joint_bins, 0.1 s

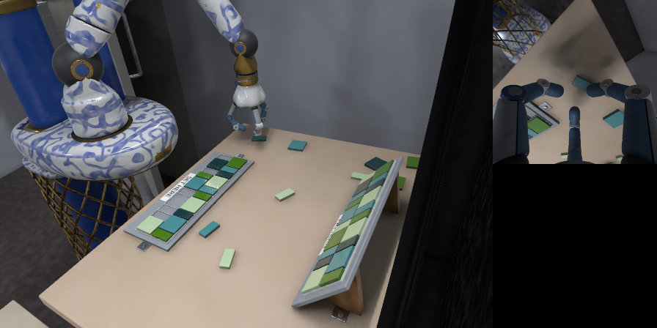R joints -64 38 -24 117 30 32 -4, 352 277 37, -2 0 -100, 93 36 -2, 38, tips 0 -27 133, 24 14 133, -24 13 133. Torso joints 595. Base. Camera 865 -470 523, -50 67 -55, 84 53 -12

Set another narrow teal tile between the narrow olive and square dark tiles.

128 131 129 125 129 128 129 69 128 128 128 128 128 128 128 128 128 128 128 128 128
